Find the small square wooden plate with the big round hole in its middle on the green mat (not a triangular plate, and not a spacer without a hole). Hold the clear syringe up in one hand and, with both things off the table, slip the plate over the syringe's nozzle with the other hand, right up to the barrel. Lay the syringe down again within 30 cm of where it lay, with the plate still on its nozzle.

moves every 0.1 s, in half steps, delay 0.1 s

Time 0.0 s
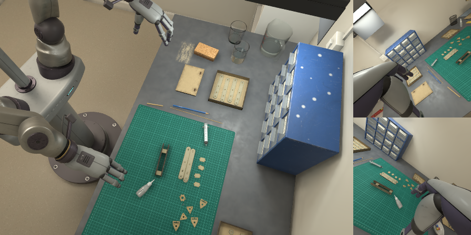C564 R441698302499600500594501465106t516488636i528615637m506616638r482616634 L476673418500600499406501535106t517512636i528385637m505384638r482384634

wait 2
Lr501510502
Lr504541499
Lr506569479
Lr505569459
Lr503542463
hold
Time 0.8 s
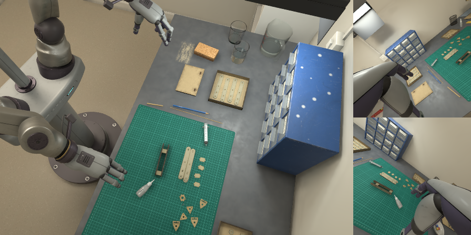C564 R441698302499600500594501465106t516488636i528615637m505616638r482616634 L476673418500600499406501535106t516512636i528385637m505384638r488451617

Lr500505490
Lr500503492
Rm500498500 Lr500502493
Rm500480500r501490502
Rm500458495r504459498
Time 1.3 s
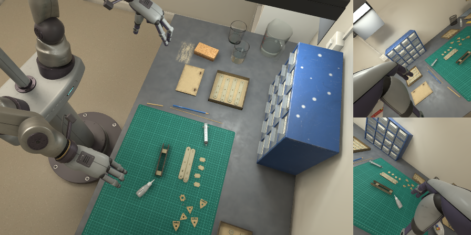C564 R441698302499600500594501465106t516488636i528615637m505615638r482616634 L476673418500600499406501535106t516512636i528385637m506384638r489469590

Rm500436476r506431479
Rm500441461r505432459
Rm500464467r503459464
Rr501483474
Rm500497494r500494487
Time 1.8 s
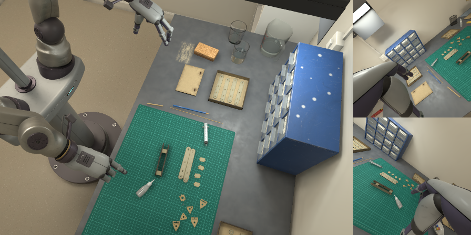C564 R441698302499600500594501465073t517488636i528615637m505540604r489537601 L476673418500600499406501535106t516512636i528385637m506384638r489469588

Ri500499500
R508502498500502500500t500506501i499494501 L508502493t500494501i499506501m500506500
R520504493503506499500t500511501i499488501 L523504483500498500500t500489501i499511501m500512500
R535510487503512499500t500513501i499486501 L541508468502494501500t500488501i499512500m500512500
R548514483504516497500t500512500i499489500 L557512454501492503500t500488500i499510500m500512500
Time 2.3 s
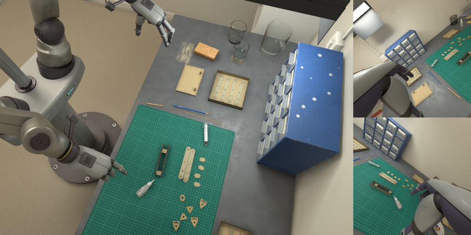C564 R443698301499600501593501463063t517493637i528608638m505537599r489531589 L478673417500600499406501535100t517507637i528391638m506390638r489469588

R562518479505520496500t500510498i499490496 L568520444501492503500t500489500i499510500m500512500
R570522477505526496500t500510493i499490490 L572528439500490500500t500489500i499511500m500512500
R575528475506528494500t500512484i499488481 L573536433500490500500t500488500i499510500m500512500
R575530475506528494500t500512482i499488480 L569538433500490500500t500489500i499510500m500512500
R573534474506528494500t500511485i499489485 L567544432500490500500t500490500i499511500m500512500
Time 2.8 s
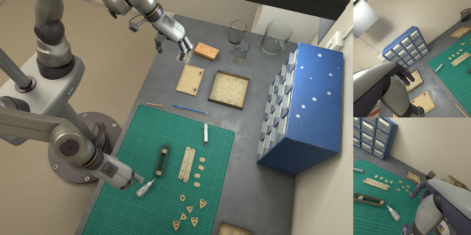C564 R460704296503600506583500445033t517513630i526589629m506537599r489531589 L496680402498600500404498527064t517489637i526408638m505409638r489469588

R571536479504528493500t500510490i499490493 L564550433500490500500t500491500i499512500m500512500
R568538480505528491500t500501498i500499497r500500499 L560554432501490498500t500491500i499513500m500507500
R562542482505528491500t500510497i499491495m500498496r500499496 L553558433501490498500t500490500i499507500m500505500
R560544483503528490500t500503498i500498500m500499500r500500499 L550562434499490497500t500500499i500502499
R557546483503528490500t501508497i500493498m500499498r500499498 L547568435499490497500t501489497i499507498m500509498r500501497
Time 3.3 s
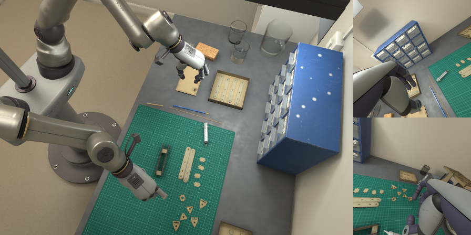C564 R479714291511599509566500425015t517525615i525577613m505536598r489531587 L513693383497600501402497517033t517474637i525426638m505424638r489469588

R553546486503526490500t500498500i500502503m500501502r500500502 L541570438499490497500t500498500i500502500m500502500r500501500
R551550487503526490500 L536576438499490497500t500491498i500505499m500504498r500500499
R543550487503526490500 L533578440499490497500t502480494i499510497m500509496r500501496
R541552488504528489500t500499500 L528582440499492497500t500500501i500500499m500499500r500499501
R534546491503524490500 L522576448499492497500t499508502i500495501m500495502
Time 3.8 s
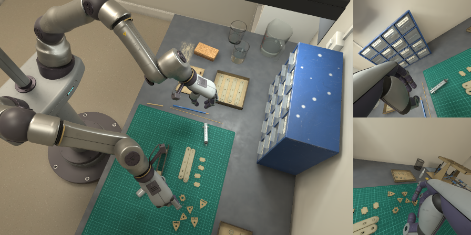C564 R494728287521597509544498410011t517528613i525574614m506536598r489530588 L524714366498600500400498508013t517462634i524432636m505432636r489470586

R526542494502520492500 L518572455499492497500t498513504
R518532496501516494500 L512558466499494497500
R514524496501512494500 L507544474499496497500
R507512499500506496500 L503524486
R503506499 L501510494500498500500
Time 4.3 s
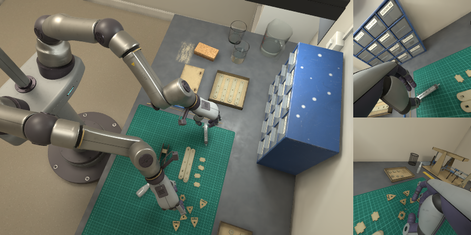C564 R501738285530595507527498404011t517528613i525575614m506536598r489530588 L529731355500600500400500501026t516470637i524428637m505427638r489469588

hold
hold
hold
R502502501 L501502498
R509516500500500504500 L505514491
R517534502499498506500 L510530482500502500500
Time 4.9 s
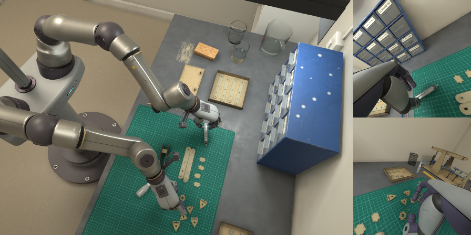C564 R501739285531595506527498404011t517528613i525575614m506536598r489530588 L529733354500600500400500501026t516470637i524428637m505427638r489469588

R518548505499498506500 L512540479
R517550502497498505500 L510544482
R511544501 L506542489
R504534502499500502500 L502534496
R500518500 L500518500
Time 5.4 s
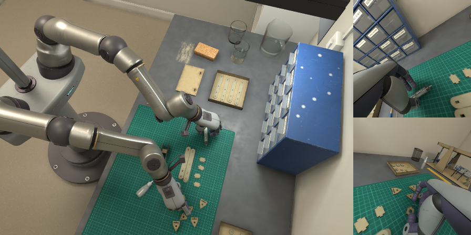C564 R505750286525597506528498404011t517528613i525575614m505536598r489530588 L531743350500600500400500501026t516470637i524428637m506427638r489469588

hold
hold
hold
L500500500
R502502501 L500502500
R503504499
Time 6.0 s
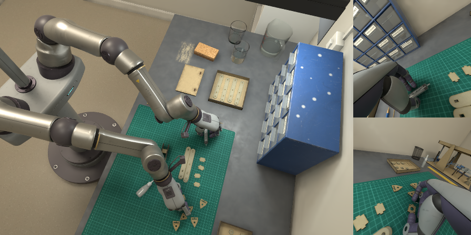C564 R505752286525597506528498404011t517528613i525575614m506536598r489530588 L531745350500600500400500501026t516470637i524428637m506427638r489469588

L500504500
R500502500t500505500i500495500 Lt500493500i500503500m500505500
hold
Ri500495500 Li500503500m500505500
Ri500495500 Lt500494499i500503500m500505500
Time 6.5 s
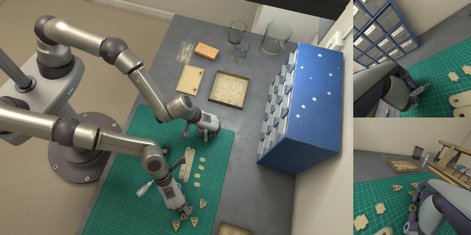C564 R505753286525597506528498404005t517532613i525570614m506536598r489530588 L531745350500600500400500501018t516465637i524430637m506431638r489469588

Rt500502500i500495500 Lt500494499i500503500m500505500
Rt500502500i500495500 L500504500t500497500i500503501m500502500
Rt500499499i500498498 Lt501500500i500504501m500499500
R500504500t500501498i500497496m500498496r500499496 Lt501497499i500500499m500502499
Rt501503498i500496496m500498495r500498495 Lt501493498i500501499m500505498r500501497
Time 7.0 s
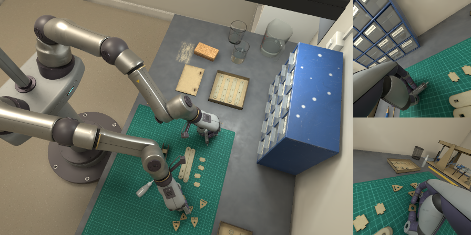C564 R505753286525597506528498404004t517532613i525567615m505536598r489530588 L531745350500600500400500501014t516463637i524433639m505433638r489469588

R502504501t500503499m500498495r500499495 Lt501489497i500503498m500506498r500502495
Rt500504499i500494497m500498495r500499495
Rt500503499m500498495r500499495 Lr500501495
R500504500m500498495r500499495 Lr500501495
Rm500499495r500499495 Lr500501495
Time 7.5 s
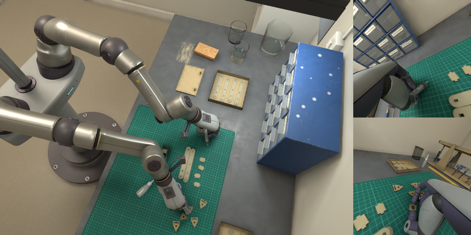C564 R505753286525597506528498404001t518533612i525568615m505533590r489528580 L531746350500600500400500501012t517462637i524433638m506435638r489471582

Rm500499495r500499495 Lr500501495
Rm500499495r500499495 Lr500501495
Rm500499495r500500496 Lt500490497r500501495
Lr500500495
Rm500500496r500501497
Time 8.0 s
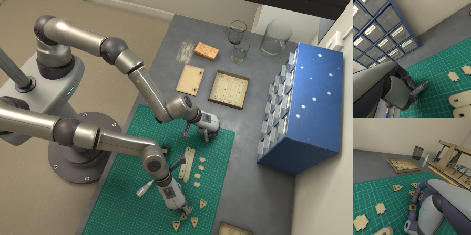C564 R505753286525597506528498404000t518533612i525568615m506531582r489527572 L531746350500600500400500501012t517462637i524433638m505435638r489473574

R500498500 L500500500
R500490500 L500494500
R499472502 L500484500
R495452504t500501499i500495497m500501500 L498472499
R488442509507498499500t499500500i500496498m500501503r500501502 L495462502
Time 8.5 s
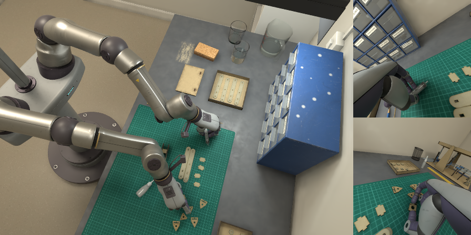C564 R505749286525597506528498404000t518533613i525568615m505531579r489528570 L531743350500600500400500501012t517462637i524433638m506435638r489472571

R481448522520494502500m500501505r500501504 L489452503499502502500
R479456530530490503500m500501506r500500505 L484452505495504509500
R483470536535490503500t500501499r500500504 L477462504490508515500
R488482539534490500500i500496498 L473478499488512518500
R490482543534488496500t501502499m500500499r500500499 L473486495485512519500
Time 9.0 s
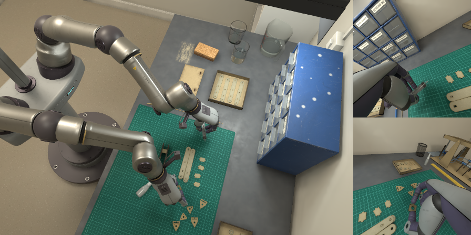C564 R501738295522593529534520408002t517532613i525568615m505533585r489528575 L527732351493600495400493506012t517462637i524433638m506435638r489472571

R494480545534488491500t501503498i500495497m500499497r500500497 L475490491483512518500
R498480545534490489500t500503498m500499496r500500496 L475490491481512514500
R500482546533490486500t500504498i500494497m500499496r500500497 L477490487479512514500
R504480543532490483500m500500497r500500498 L479490484477512513500
R506480542530492482500t500503498m500500497 L481492480476512510500
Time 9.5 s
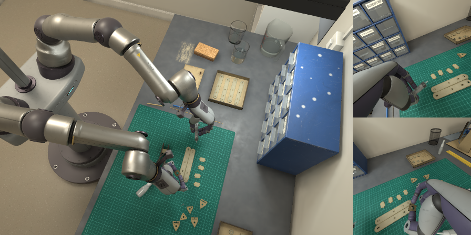C564 R500732308526577558546543422001t518533613i525568615m505532581r489528572 L519729347477595479404481520012t517462637i524433638m505435638r489472571

R510478540529494480500 L482490479477512505500
R514480537529498477500 L485490478475510504500
R517480532526500473500 L488490480474508502500
R517484527524502472500 L492492482477506501500t499491498i500504499r500500499
R516488520521504475500 L494494483479506500500
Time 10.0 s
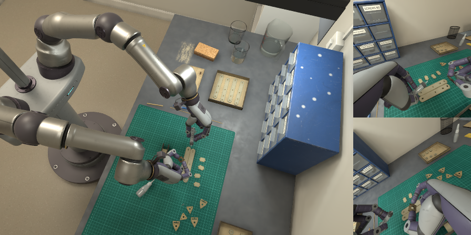C564 R504725320538552576558550436001t518533613i525568615m506532579r489528571 L515726340472587461407485533012t517462637i524433638m505435638r489472571

R513492514516504479500 L496496486485504499500
R511494508510502485500r500499499 L498498492489502499500
R507498504508502490500t500501499i500496497m500500501 L500498496491500500500
Rt500500499m500500504r500500502
Rm500501506r500501505
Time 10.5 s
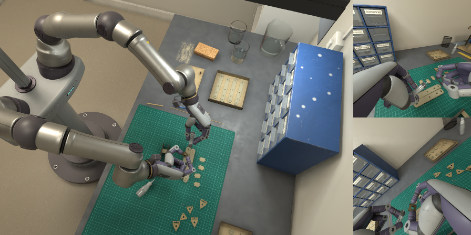C564 R507723323547537580564549440001t518533613i525568615m505532579r489528571 L515725337472583451408490537012t516462637i524433638m505434638r489472571

Rm500501506r500501505 L500500500
Ri500497498m500501505r500501504
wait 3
R502498501
R505496503
R508496507
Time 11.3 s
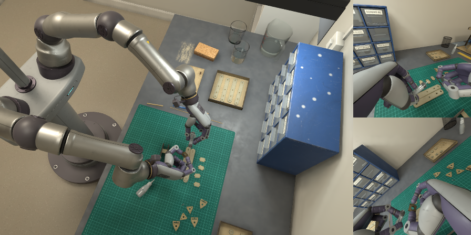C564 R507723323547537580564549440002t518532613i525567614m505533587r489529577 L515725337471583451408490537012t516462637i524433638m505434638r489472571

R507498508
R507498508
R510496508
R509496509
R507498508
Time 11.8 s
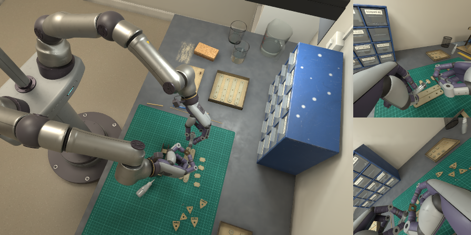C564 R509722325547537580564549440002t518532613i525567614m506533587r489529577 L515725337471583451408490537012t516462637i524433638m506434638r489472571

R507498508
R507500508
R506502510
R504504509
R504504509
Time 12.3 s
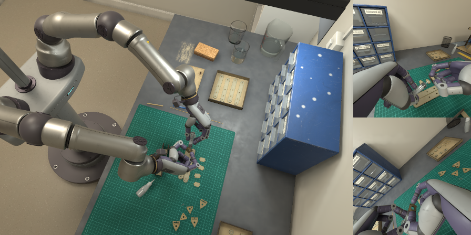C564 R511722327547537580564549440002t518532613i525567614m506533587r489529577 L515725337471583451408490537012t516462637i524433638m505434638r489472571

R504506509
R502506508
R502506508
R502504508
R502504508
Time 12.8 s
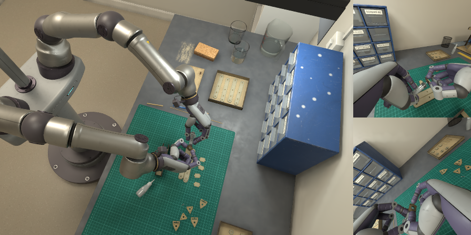C564 R512723330547537580564549440002t518532613i525567614m506533587r489529577 L514725337471583451408490537012t516462637i524433638m506434638r489472571

R502506508
R502506508
R502504505
hold
hold
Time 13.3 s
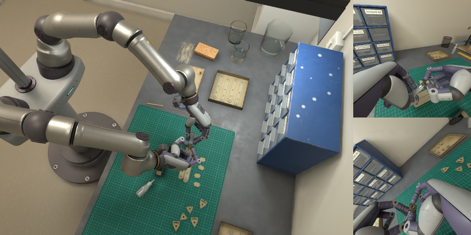C564 R512724331547537580564549440002t518532613i525568614m506533587r489529577 L515725337471583451408490537012t516462637i524433638m505434638r489472571

hold
Ri500499500
Rt499500500i500500501
Rt500499500i500501500
Rt500498501i500502500
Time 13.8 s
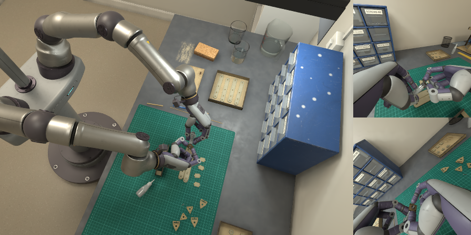C564 R512724331547537580564549440002t518532613i525568615m505533587r489529577 L515725337471583451408490537012t516462637i524433638m505434638r489472571

Rt500496500i500505499m500500501r500500501
Ri500505500m500501504r500500504
Rt500498500m500502507r500501507
Rm500502508r500501508
R497494494m500502506r500501507
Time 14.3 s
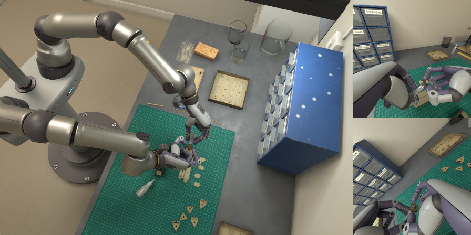C564 R512725332547537580564549440009t517528613i525573614m505534591r489529580 L515725337471583451408490537012t516462637i524433638m506434638r489472571

R492486482m500502504
R484480471496500503500 L501500503504500500500
R474476468488496509500m500501502r500501501 L501502507509500500500t501491497
R467480473479494514500t500496502i501506500m500500501 L504504514516498500500
R466484479474494513500t500494503i501508500 L507506520523494499500
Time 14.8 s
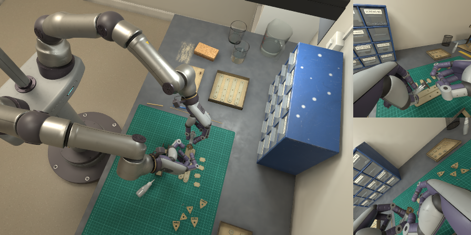C564 R509721326545542579563548439010t517528613i525573614m506536598r489530587 L515726338471584454408488537012t516462637i524433638m506434638r489472571

R465486481472492514500 L512506525528492499500
R466486479471492516500 L518508526531490497500
R469486478469492515500 L524510527533488491500
R469486481468492512500 L528510524532488488500
R473486483470492509500 L531510519529486484500
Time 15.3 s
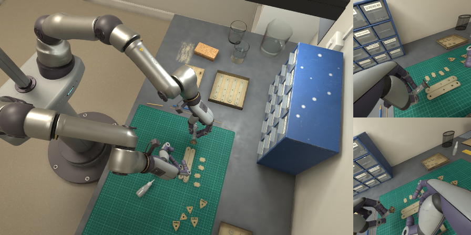C564 R499718319533566567562539432020t517522616i526581614m506536598r489531588 L519728346476594475405482525012t516462637i524433638m505434638r489472571

R476490485473492508500 L533510514527486480500
R482492490477492505500 L534516509524486477500
R489494494485494503500 L532526504518486476500
R493496496490496501500 L526540498513490480500
L518552496
